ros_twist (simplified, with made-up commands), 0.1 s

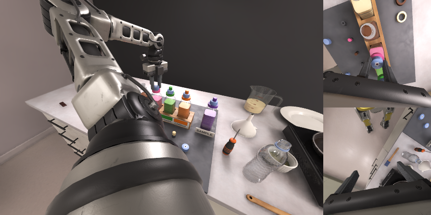R 340 -71 380, 0 0 -100, 0 100 0, 110. L 187 611 198, 0 0 -100, 95 32 0, 31. Base. Head 74 37. Camera 65 84 463, 22 77 -60, 96 -28 0

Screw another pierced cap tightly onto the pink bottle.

right_twist: {linear: {x: 0.000, y: 0.000, z: 0.000}, angular: {x: 0.00, y: 0.00, z: 0.00}}
right_gripper: {position: 0.110}
left_twist: {linear: {x: 0.000, y: 0.000, z: 0.000}, angular: {x: -0.01, y: 0.01, z: -2.08}}
left_gripper: {position: 0.026}
cmd_vel: {linear: {x: 0.000, y: 0.000}, angular: {z: 0.00}}
head: {pan: 0.00, tilt: 0.00}
